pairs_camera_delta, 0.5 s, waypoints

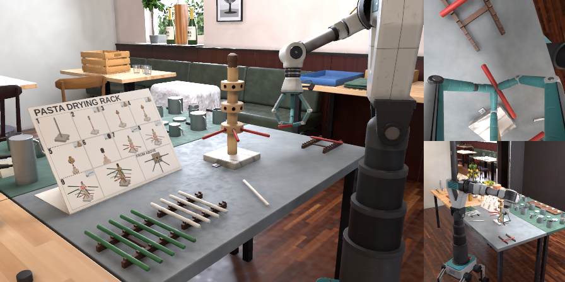R 297 -34 1424, -1 99 12, -25 12 -96, 4, tips 0 -5 166, 12 7 167, -5 2 167. Base. Camera 470, -1 -96 -29

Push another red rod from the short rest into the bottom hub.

position x=-84 y=+2 z=-61 rotation rx=-1.8 ry=+39.6 rz=+2.7 grip=-4 thumb thumb_x=+0 thumb_y=+6 thumb_z=-3 index index_x=-9 index_y=-5 index_z=-5 middle middle_x=+8 middle_y=-3 middle_z=-5 | base forward=+0 left=+0 turn_left=+0.0
